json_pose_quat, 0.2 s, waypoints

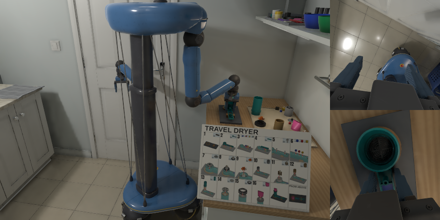R 423 -282 862, 14 11 -98, 61 -79 0, 40. L 80 564 857, 0 0 -100, 80 -60 0, 94. Base. Camera -923 -1092 1547, 61 67 -42, 74 -67 0
{"right": {"position": [0.423, -0.282, 0.862], "rotation": [0.028, -0.942, -0.323, -0.083], "gripper": 0.040}, "left": {"position": [0.080, 0.564, 0.857], "rotation": [0.000, -0.896, -0.445, 0.000], "gripper": 0.094}, "base": [0.000, 0.000, 0.000]}

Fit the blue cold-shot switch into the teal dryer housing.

{"right": {"position": [0.423, -0.283, 0.891]}, "left": {"position": [0.080, 0.564, 0.858], "rotation": [-0.002, -0.897, -0.442, 0.001]}}
